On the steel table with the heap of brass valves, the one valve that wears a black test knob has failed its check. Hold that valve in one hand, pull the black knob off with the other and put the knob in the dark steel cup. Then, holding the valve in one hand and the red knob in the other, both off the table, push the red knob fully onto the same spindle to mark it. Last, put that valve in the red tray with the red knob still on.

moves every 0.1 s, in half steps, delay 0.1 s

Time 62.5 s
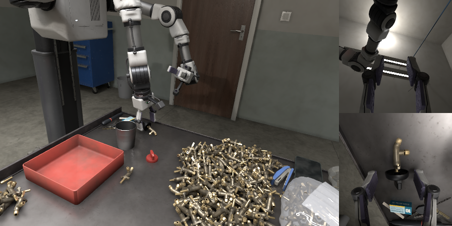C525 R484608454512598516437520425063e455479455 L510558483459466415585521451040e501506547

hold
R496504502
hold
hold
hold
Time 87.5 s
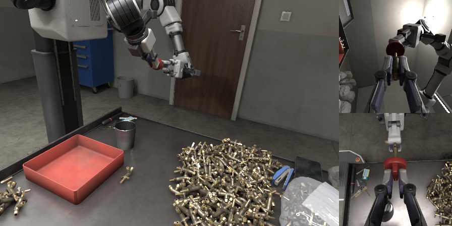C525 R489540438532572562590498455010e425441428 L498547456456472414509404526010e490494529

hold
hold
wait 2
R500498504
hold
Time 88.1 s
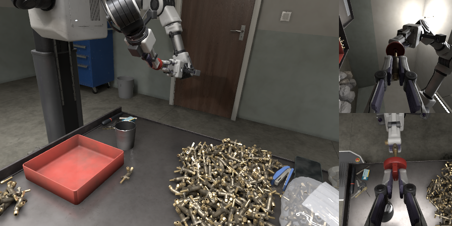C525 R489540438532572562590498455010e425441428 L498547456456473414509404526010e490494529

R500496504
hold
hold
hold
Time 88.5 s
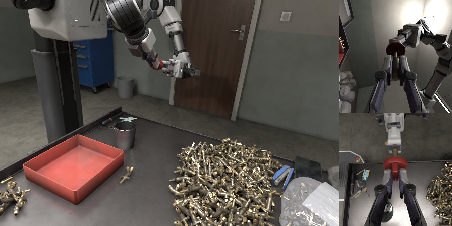C525 R489540438532572562590498455010e425441428 L498547456456473414509404526010e490494529

R501502508
R504504514
R505504515
R503502512
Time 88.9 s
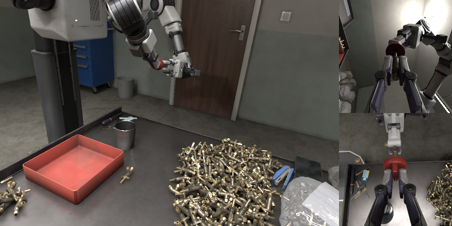C525 R490541440532572562590498455010e426441430 L498547456456473414509404526010e490494529

R501500506
hold
hold
R500498504
hold
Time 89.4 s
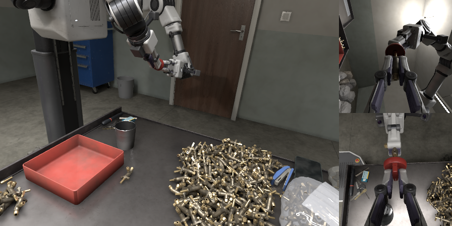C525 R490541440533572562590498455010e427441430 L498547456456473414509404526010e490494529

R501498506
R501498506
R501500508
R501500508
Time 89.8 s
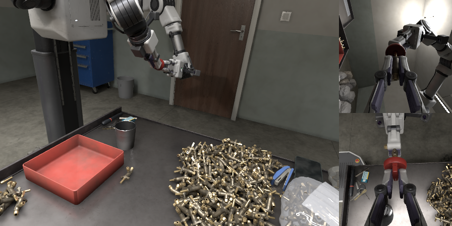C525 R491541441532572562590498456010e427441430 L498547456456473414509404526010e490494529

hold
R500498504
hold
hold
R501500508
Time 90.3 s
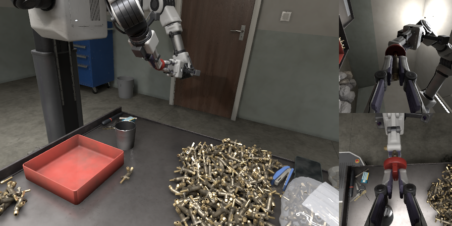C525 R491542442532572562590498456010e428441431 L498547456456473414509404526010e490494529

R504502514 L498498501
R506504519 L497496497
R507504521 L494494492
R506502524 L490492487
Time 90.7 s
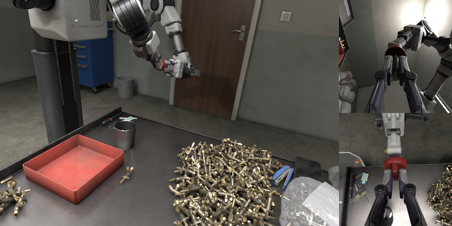C525 R492542443533572561589498455010e429441433 L498547456457472414509404526010e490494529

R507504525 L487490480
R507506525
R505506522
R503506516 L487494486
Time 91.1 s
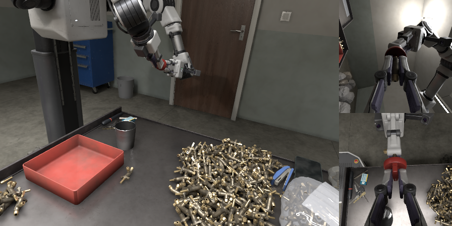C525 R492542444533572561589497455010e429441434 L499546456457472414509404527010e490494530

R499504512 L489494490
R496502506 L491496495
R496500502 L495496498
hold
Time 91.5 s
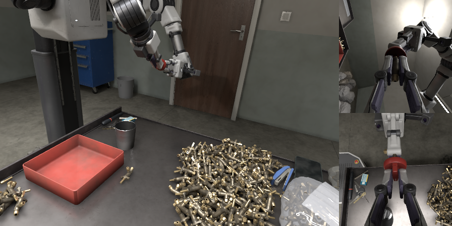C525 R492542444533572561589497455010e429441433 L498546456457472414509404526010e490494529

L498498501
hold
hold
R497498503 L498496505
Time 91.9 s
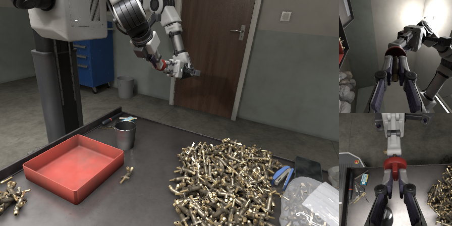C525 R492542444533572562589498455010e429442433 L498547456456472414509404526010e490494529

L499498507
L501498506
hold
hold
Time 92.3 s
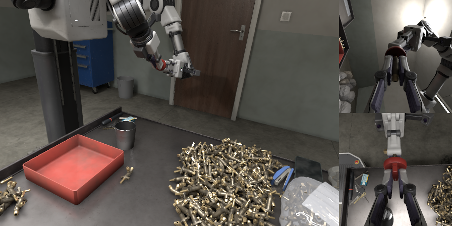C525 R492542444533571562589498455010e429442433 L498547456456473414509404526010e490494529

hold
L500498504498500501535
hold
L500498504
hold
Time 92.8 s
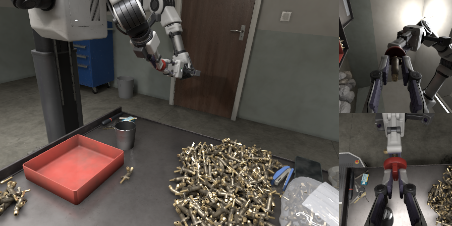C525 R492542444532572562590498455010e429442433 L498547457456472415510404527045e490494530

hold
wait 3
R496494495 L502498510
R489490481 L507502521
R475492459 L515506537
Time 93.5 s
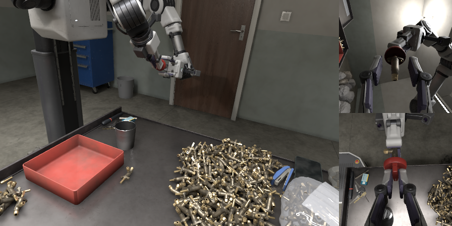C525 R491542443532572562590498456010e428441431 L499547457456472415510404527046e491494530

R460502439499502498500 L522510554
R446524428498504496500 L526510563
R438546429496504495500 L526510558
R435564433493506494500 L521508547
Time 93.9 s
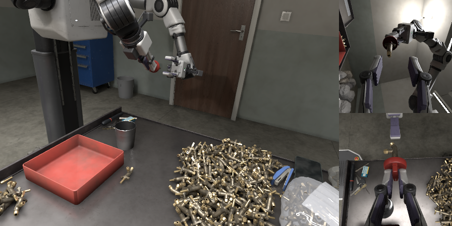C525 R484544431535571561589496454010e418444419 L503549467457472414509404527046e496495537

R434570436493508494500 L516506535
R434572436493508494500 L508502523
R433572434493508494500 L503500512
R433572434493508494500
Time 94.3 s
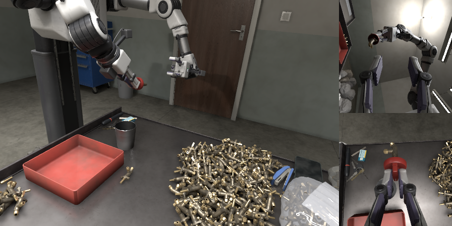C525 R471557418541571557586490450010e407454405 L507550473457472414509404527046e498496540

R433572434495508494500
R434572436494508492500
R434570436492508493500
R434570436493508494500
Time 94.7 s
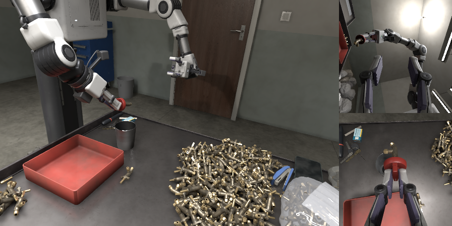C525 R459572406547571552583484446010e396466395 L507550473456472414509404527046e498496540

R434570436493508494500
R436568437493508494500
R442560445493508494500
R453548455496506495500
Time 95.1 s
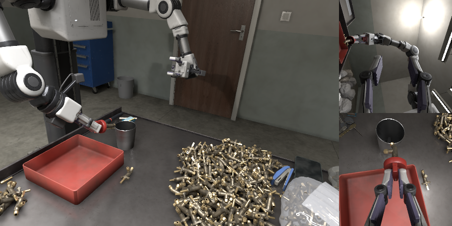C525 R446585393553571547579479443010e388477390 L507550473456472414509404527046e498496540

R466534469497504497500
R481520482
R491506495
hold
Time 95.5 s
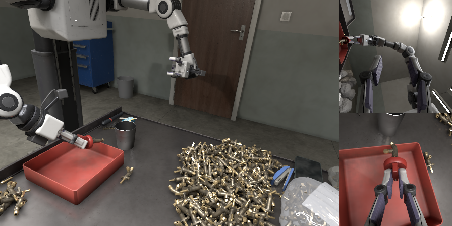C525 R441592387555570545577477441010e386482389 L507550473456472415509404527046e498496540

hold
hold
R498506501
R498516501499502498500
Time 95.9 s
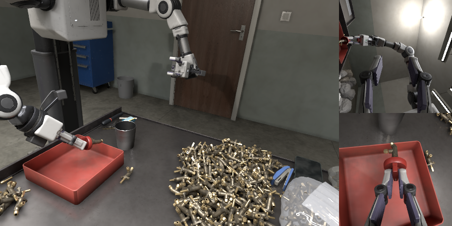C525 R440592387555571545577477441010e387482389 L506550473456472415509404527046e498496540

R497530503
R497540503
R497544503
R498540501
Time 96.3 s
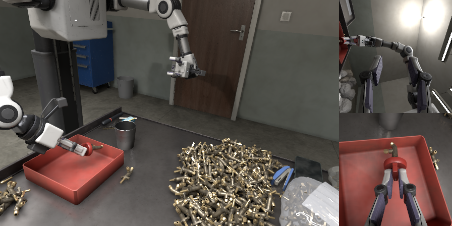C525 R440599387556570544577476441010e392489390 L507550473456472414509404527046e498496540

R499532503
R499526503
R499520503
R499512503
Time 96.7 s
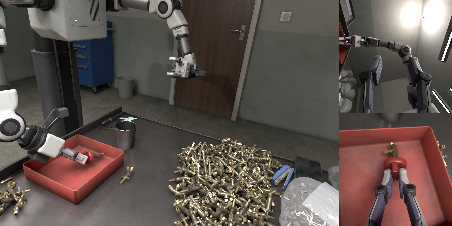C525 R440605387556570544577476441010e395494391 L507550473456472414509404527046e498496540

hold
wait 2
R498498501
R498498501500500500520
hold
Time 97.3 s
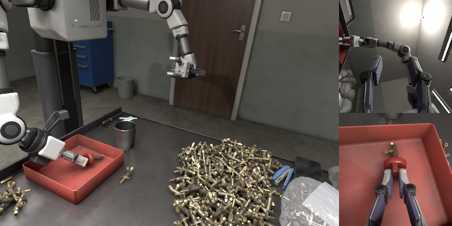C525 R440606387556570544577476441010e396495391 L507550473456472415510404527046e498496540

hold
hold
hold
hold
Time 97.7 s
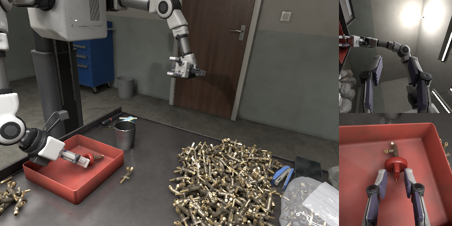C525 R440606387556570544577476441030e396495391 L507550473456472415510404527046e498496540

R499494503
R493486499
R489474494
R482452489
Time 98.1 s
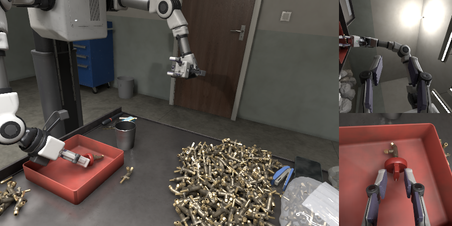C525 R440605387556570544577476441030e394493390 L507550473456472415510404527046e498496540

R481432487
R482408490
R487394495
R492396497
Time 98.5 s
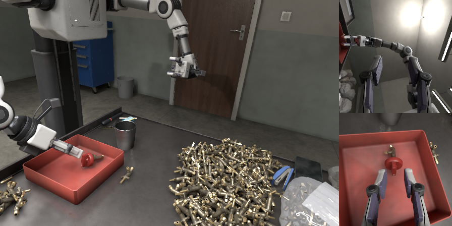C525 R436592384556570544577476440030e379481387 L507550473456472415510404527046e498496540

R492408497
R495430498
R496450500
R496474502
